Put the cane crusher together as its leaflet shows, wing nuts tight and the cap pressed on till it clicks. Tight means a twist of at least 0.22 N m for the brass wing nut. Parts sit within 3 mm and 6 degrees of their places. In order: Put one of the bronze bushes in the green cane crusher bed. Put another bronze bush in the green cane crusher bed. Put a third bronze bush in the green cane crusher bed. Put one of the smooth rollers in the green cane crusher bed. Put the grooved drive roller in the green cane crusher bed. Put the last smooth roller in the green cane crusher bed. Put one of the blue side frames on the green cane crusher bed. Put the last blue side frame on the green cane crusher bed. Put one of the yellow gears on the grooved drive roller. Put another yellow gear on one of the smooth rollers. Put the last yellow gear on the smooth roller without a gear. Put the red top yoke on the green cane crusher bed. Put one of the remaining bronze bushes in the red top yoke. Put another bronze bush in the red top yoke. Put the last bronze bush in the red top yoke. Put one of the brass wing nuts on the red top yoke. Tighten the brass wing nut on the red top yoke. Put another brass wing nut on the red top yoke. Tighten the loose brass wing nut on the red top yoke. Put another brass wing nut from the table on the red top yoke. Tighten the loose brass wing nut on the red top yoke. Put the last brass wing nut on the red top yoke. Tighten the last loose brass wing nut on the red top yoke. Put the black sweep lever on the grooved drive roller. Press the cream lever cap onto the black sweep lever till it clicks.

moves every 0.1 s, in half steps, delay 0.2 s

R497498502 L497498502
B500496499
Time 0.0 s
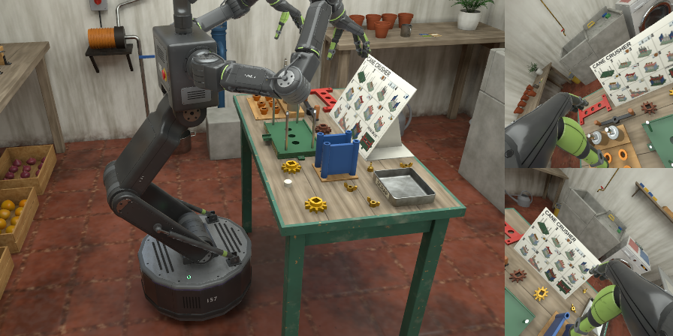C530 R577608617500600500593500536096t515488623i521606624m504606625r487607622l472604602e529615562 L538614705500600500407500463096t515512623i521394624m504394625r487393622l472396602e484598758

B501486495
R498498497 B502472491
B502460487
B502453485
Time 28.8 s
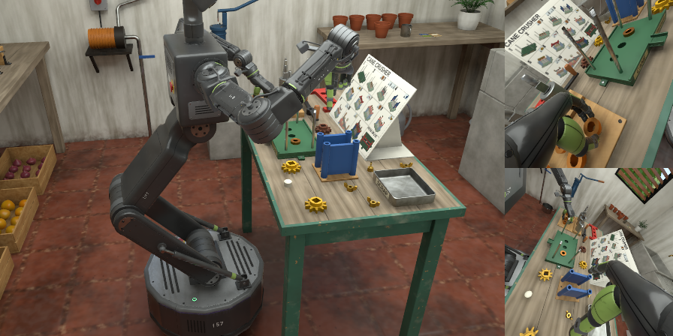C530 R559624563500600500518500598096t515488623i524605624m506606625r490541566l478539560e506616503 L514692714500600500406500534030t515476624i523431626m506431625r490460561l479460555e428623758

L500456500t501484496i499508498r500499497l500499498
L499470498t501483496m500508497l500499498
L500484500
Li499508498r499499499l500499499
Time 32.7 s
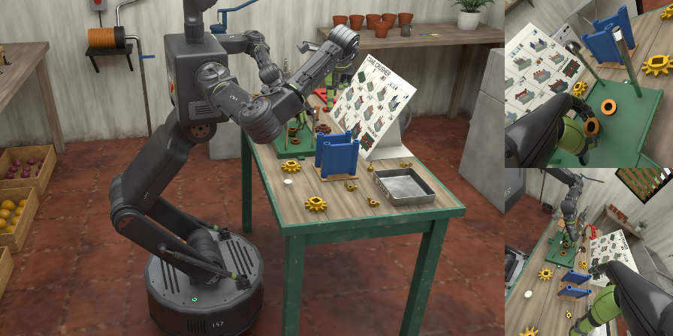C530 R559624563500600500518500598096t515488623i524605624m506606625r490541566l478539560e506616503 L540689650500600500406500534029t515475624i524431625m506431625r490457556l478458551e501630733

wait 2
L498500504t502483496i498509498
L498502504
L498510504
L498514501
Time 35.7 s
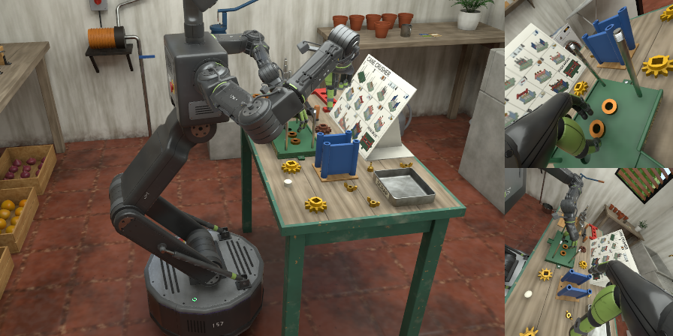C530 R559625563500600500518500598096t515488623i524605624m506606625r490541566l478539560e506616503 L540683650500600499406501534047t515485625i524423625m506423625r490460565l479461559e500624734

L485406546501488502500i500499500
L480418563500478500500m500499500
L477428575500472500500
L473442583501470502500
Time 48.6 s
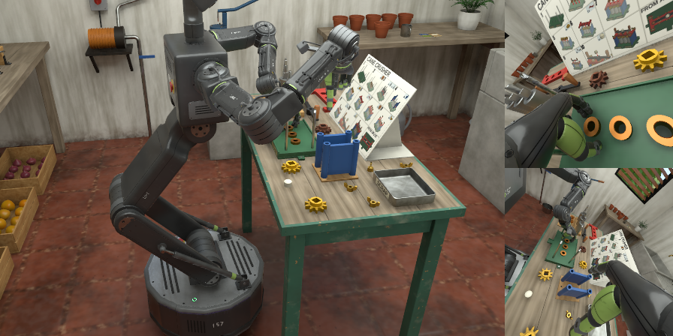C530 R559624563500600500518500598096t515488623i524605624m506606625r490541566l478539560e506616503 L538694664501600500423501436053t515487624i523419625m506419625r490460562l478460556e512619719

Lt501482497i500509499m500509498
Lt500489498m500505499r500500497
Lt500493499m500503500r500500497l501499498
Lt500500501i500500501m500499501l501499498
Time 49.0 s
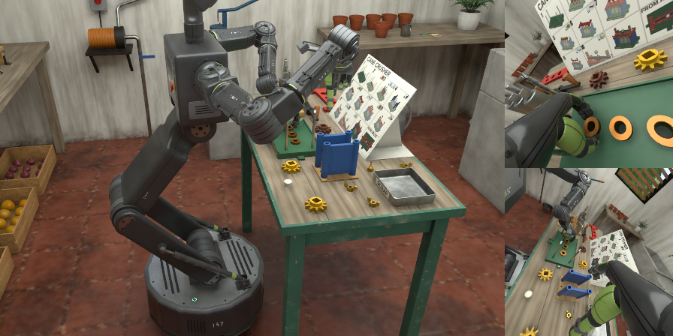C530 R559624563500600500518500598096t515488623i524605624m506606625r490541566l478539560e506616503 L537694664501600500423501436033t515475623i523426624m506427623r490460563l479460556e512619719

Lt501505502i500497501m500497502r500499497l500500498
Lt501505501m500497501r500499500l500500501
L498500504t500504501r500500502l500501503
L497484502r500500504
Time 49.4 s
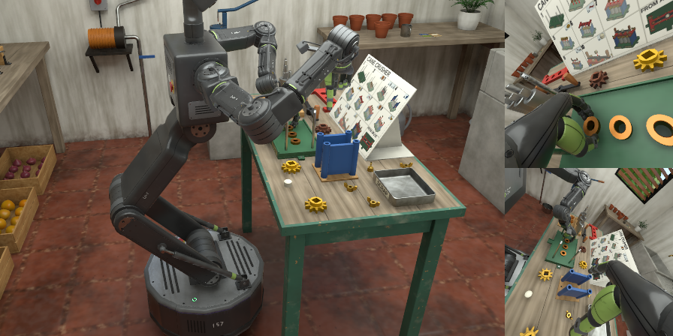C530 R559624563500600500518500598096t515488623i524605624m506606625r490541566l478539560e506616503 L537694664501600500423501436035t515476624i523427625m506425625r490459560l479460554e512618719

L497460502t500505500i500498500m500498500l500501503
L498428501500504500500t500505500i500498500r500500503e492448509
L498406501500510500500l500500502
L498396501500516500500r500500502
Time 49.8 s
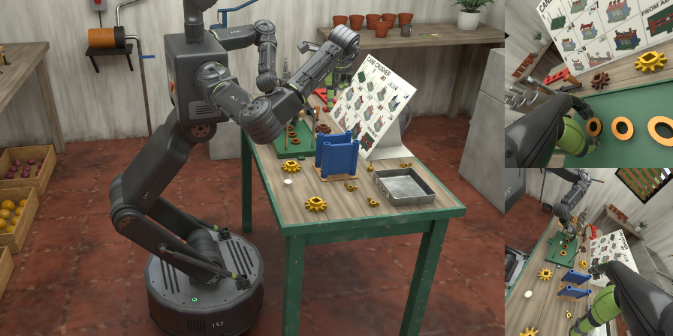C530 R559625563500600500518500598096t515488623i524605624m506606625r490541566l478539560e506616503 L537689665501600500423500436042t515481624i523424625m506423625r490459563l479461558e510613720

L497394502500520500500
L500392507500522500500e458434531
L502398516500524500500t500506500i500495500m500494500e449442538
L507416542500528500500t500511500i500489500m500488500e433466560
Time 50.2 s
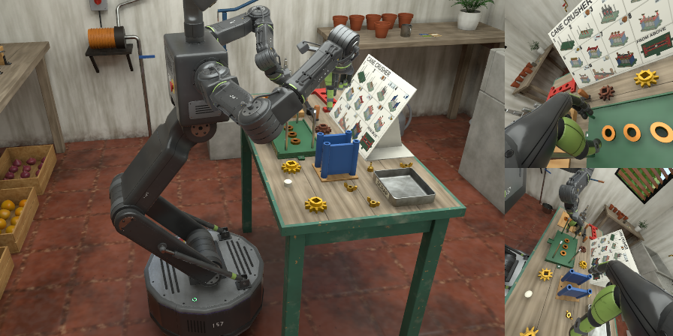C530 R559625563500600500518500598096t515488623i524605624m506606625r490541566l478539560e506616503 L537666665501600500415501447046t515484624i523422625m506423625r490459565l478461559e503598726

L512438569498530501500
L514468592498530501500t500507500
L517496602500526500500m500498500
L517512602500524500500
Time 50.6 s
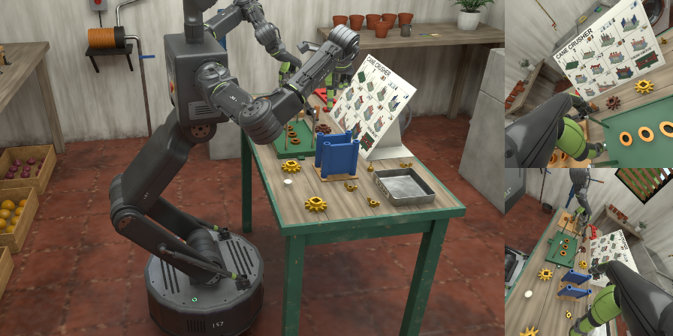C530 R559624563500600500518500598096t515488623i524605624m506606625r490541566l478539560e506616503 L539650676500600499406500466066t515493625i523413626m507412625r490459566l478461559e486596742

L517516600500522500500
L519514601502522499500e418534541
L517518600502522499500e426526531
L514532585500518500500
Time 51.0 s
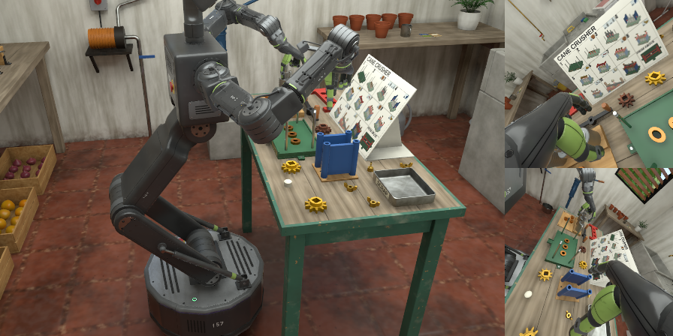C530 R559624563500600500518500598096t515488623i524605624m506606625r490541566l478539560e506616503 L543652698500600499401500483069t515496625i523412625m507411625r490459566l478461559e467605754

L510548570500514500500
L504550539502508499500
L501542514
L498524501
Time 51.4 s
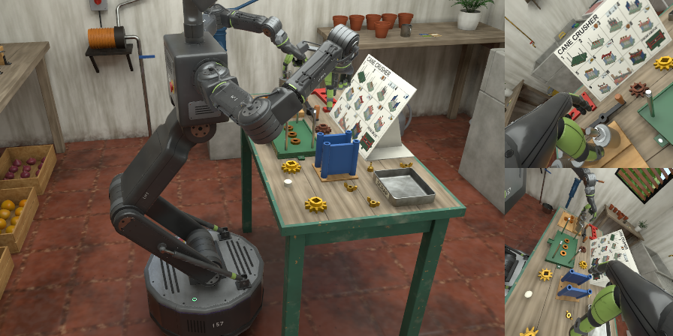C530 R559624563500600500518500598096t515488623i524605624m506606625r490541566l478539560e506616503 L546661715499600500400499495069t515496625i523412625m507411625r490459566l478461559e459611757

L497508500499500498500
hold
hold
L496512501
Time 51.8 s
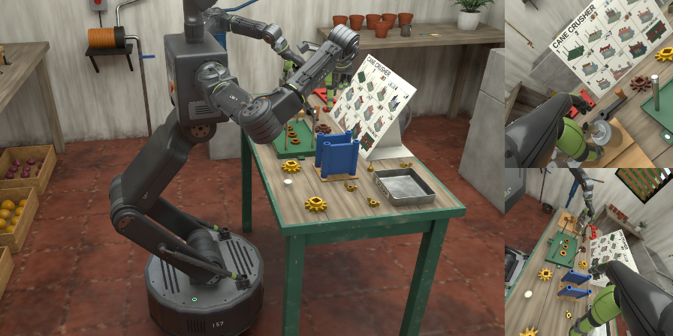C530 R559624563500600500518500598096t515488623i524605624m506606625r490541566l478539560e506616503 L547666716500600500400500496069t515496625i523412625m507411625r490459566l478461559e458613757

L494526502500498500500
L494534502
L496536501
L496534501
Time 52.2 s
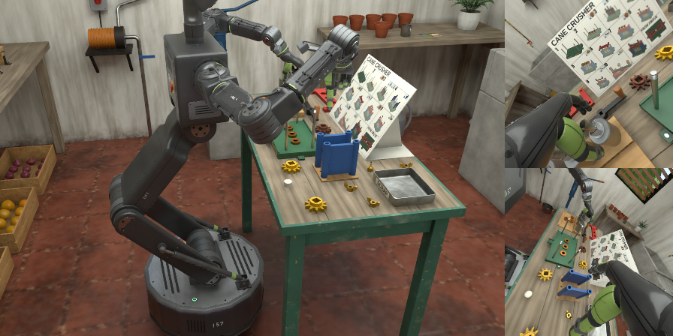C530 R559624563500600500518500598096t515488623i524605624m506606625r490541566l478539560e506616503 L546669716500600500400500495069t515496625i523412625m507411625r490459566l478461559e458615758

L498528501
L498516501
hold
hold
